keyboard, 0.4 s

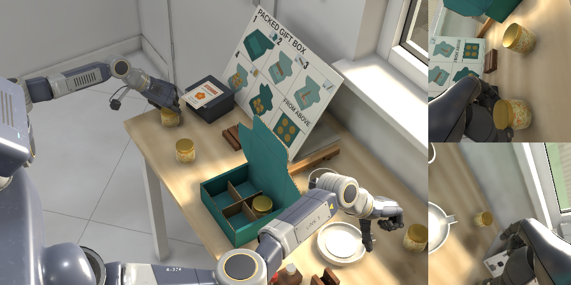R 377 1140 750, 27 91 -32, 77 0 64, 51, tips 15 1 124, 15 92 125, 7 43 74, -10 40 66, -21 39 59. L -158 1255 1296, 18 91 38, -91 0 42, 31, tips 15 -15 124, 15 -79 125, 6 -43 72, -9 -40 64, -21 -39 57. Base. Camera 2104, -1 74 68, 100 1 0

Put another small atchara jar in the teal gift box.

R> x1 L> r3 x15 thumb 0 -1 0 index 1 2 -1 middle 1 0 -5 ring 0 0 -5 little 0 -1 -4
